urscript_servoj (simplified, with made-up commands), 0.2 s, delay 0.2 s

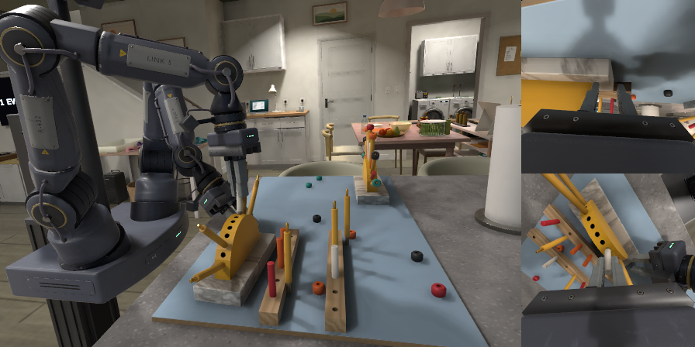R joints -10 20 10 93 -29 74 -27, 458 -172 171, 8 -7 -99, -82 56 -11, 11. L joints -60 44 -17 117 -109 24 132, 449 -87 55, 70 -21 -68, 26 97 -2, 30. Torso joints 526. Base. Camera 648 -762 361, -23 94 -25, 97 22 -7
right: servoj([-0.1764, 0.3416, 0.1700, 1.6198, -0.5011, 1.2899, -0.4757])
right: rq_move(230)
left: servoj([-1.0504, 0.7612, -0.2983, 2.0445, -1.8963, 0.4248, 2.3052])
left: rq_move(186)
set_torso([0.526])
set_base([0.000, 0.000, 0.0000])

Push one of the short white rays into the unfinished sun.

right: servoj([-0.1608, 0.3575, 0.1595, 1.6519, -0.5081, 1.2452, -0.4747])
right: rq_move(255)
left: servoj([-1.0513, 0.7897, -0.3098, 2.0346, -1.8538, 0.4054, 2.2605])
set_torso([0.524])
set_base([0.000, 0.000, -0.0005])
